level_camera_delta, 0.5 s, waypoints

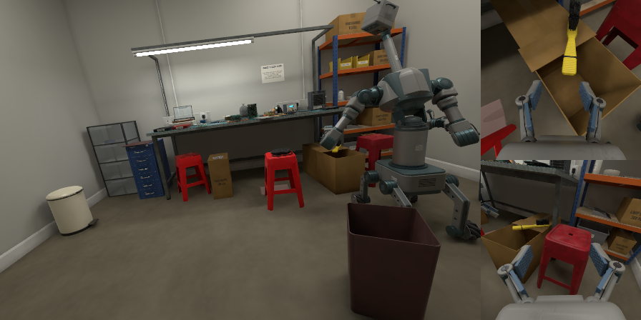R 1335 306 1621, -44 8 90, 88 -18 45, 96. L 782 421 1814, 36 66 66, 87 3 -49, 67. Base. Camera 893, -3 26 97, 99 12 0

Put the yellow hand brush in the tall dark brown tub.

R501499500 L571569573487509505500
